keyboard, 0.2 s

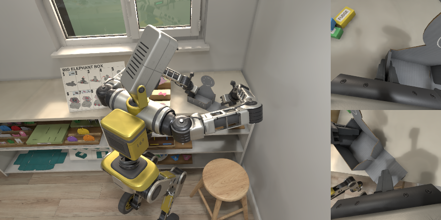R 321 868 998, -28 84 47, 94 15 29, 0. L 159 898 1163, 38 80 46, 77 0 -64, 6. Base. Camera 923, -4 67 74, 100 5 0

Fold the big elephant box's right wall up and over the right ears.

R> d10 r3 s15 k4 e12 j6 L> x6
